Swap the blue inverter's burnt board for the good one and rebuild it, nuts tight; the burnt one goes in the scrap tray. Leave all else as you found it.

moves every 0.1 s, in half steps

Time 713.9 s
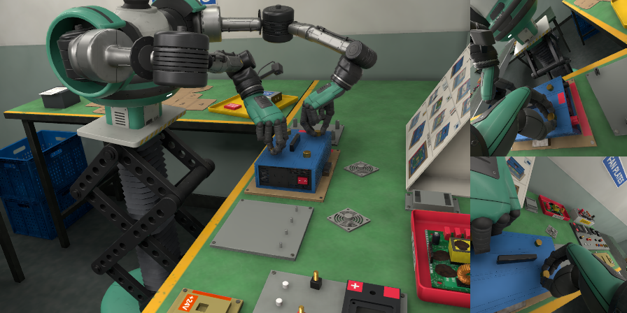C524 R518601483501600501544500410009t515534624i524557625m506558625r490542556l478542551e475533426 L548601506499600499599500484009t516465624i524440625m506442625r490458556l478458551e531539570

R499498498498588501500e544452568 L499498502504588499500
R499498496498562499500e525462544 L499498502502560499500
R499498496500532500500 L499500502502530499500
hold
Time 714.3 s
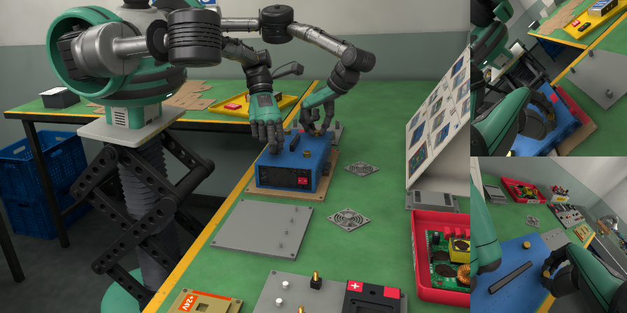C524 R518601483501600500509500400008t514534624i524557624m505558624r490543556l478542551e482526436 L548602506499600500586500450009t516465624i524440625m506442625r490458556l478458551e530538561

R497496495499502502500
hold
hold
Rt502521492i498493498m500492497e498488499 Lt500479492i498510497m500510495r500499500
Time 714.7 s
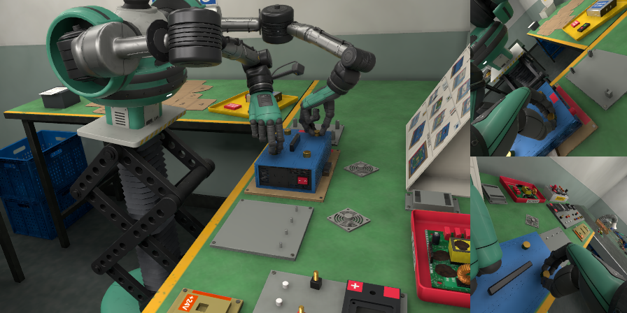C524 R518601483501600500509500400009t514534624i524557624m505558624r490543556l478542551e482526436 L548602506499600500586501450009t516465624i524440625m506442625r490458556l478458551e530538560

Rt501509497i499497499m500497499 L499500504501498498500t500491497i499504499m500504498
R499498496499498502500t500499500i500500499m500501500e499478504 Lt500501500i500499500m500499500r500501500
R499498498499494502500t500499500i500501500e498476501 L499500502501494498500t500501500r500501500
R499498498500480500500t500499500i500502500m500502500e494474498 L499500502501480498500t500501500i500498500m500498500
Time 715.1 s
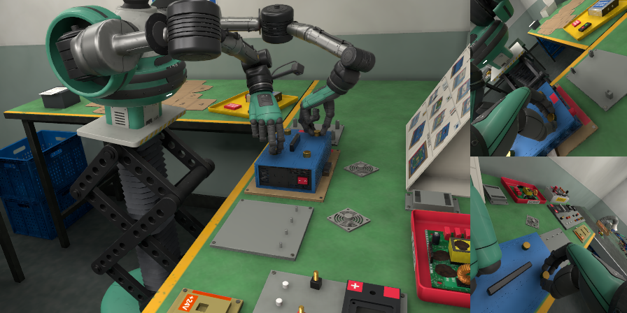C524 R518601482501600499511499401013t514531624i524559624m505559625r490543556l478542551e482523437 L548602506500600500588500452013t515468624i524439625m506441625r490458556l478458551e530537561

R496500499499462502500i500503500m500503499 L501500502501460498500t500501500i500498500m500498500
R499500498499430502500t500497499i500505500m500505500r500500501 L501500502499430498500t500504500i500495500m500495500
R498500499499402502500t500496500i500506501m500506501r500497503l500500503 L499500502498402499500t500507500i500494500m500491500r500502503l500501501e508506579
R498498499500386500500t499495500i500506501m501505501r500498506l501498505 L499498502498384499500t500505500i500496500m500493500r500501506l500502505
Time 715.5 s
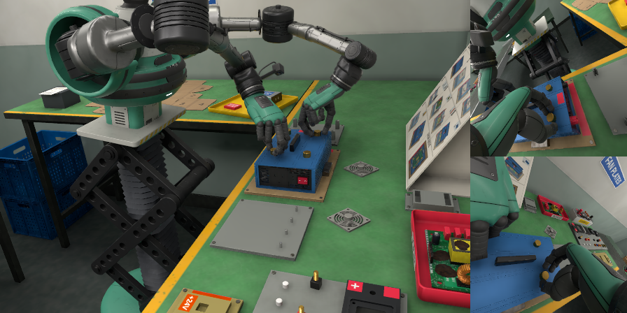C524 R518601482500600499560499420023t515527624i524564625m505565625r490541558l478542553e477518432 L548602506500600500600500502025t515473624i524433625m506433625r490460558l478459551e531539570

R498498499500382500500r500499504l501497504 L500498500498380499500r500501505l500501504e499498610
R498500499501382502500t500499500m501502500r500500502l501498504 L500498500498380499500m500500499l501501506
R500500500499382502500t500501500r500501504l500499504 L500498500498382499500m500501500r500500502e484488614
R500500500500382500500l500500503e415488440 L498498501496382499500r500500502l501501503
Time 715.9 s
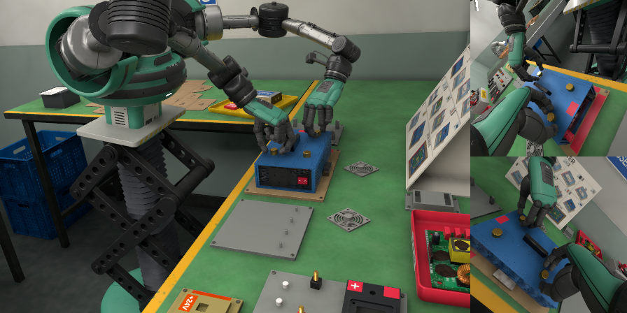C524 R518601482500600499599500488027t515525624i524567625m506568625r490541563l479539558e463514417 L548602506500600501567499574027t515474624i524433625m506432625r490460563l479461558e530538591

R498498499502384501500 L498498501497384497500r500500502l500500502
R500496500502402501500r500500502e449468480 L498496499496402499500r500500502
R500500500502422501500 L498498499496422499500r500500502l500500501e482464543
R499500504502434501500r500499501 L500500500498434499500
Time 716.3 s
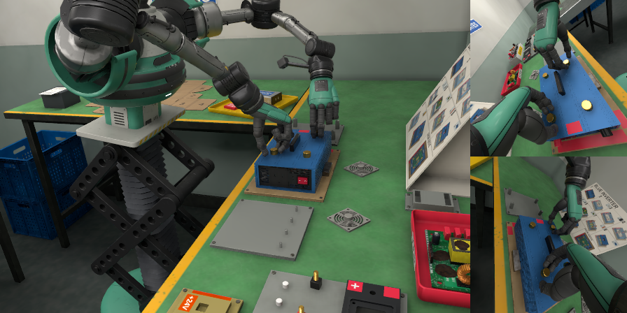C524 R517602482500600499587501550026t515526624i524567625m506566625r490541566l478539559e453509413 L547601506500600501509499600027t515474624i524433625m506432625r490460565l479461560e525532605

R504498501502440501500m500504501e517426550 L502496501499442498500
R504498499502452501500e516450540 L498502501498452499500
R507496498501464498500m500500501 L498498499498462499500
R502496501501468498500m500499500 L499498498500468500500
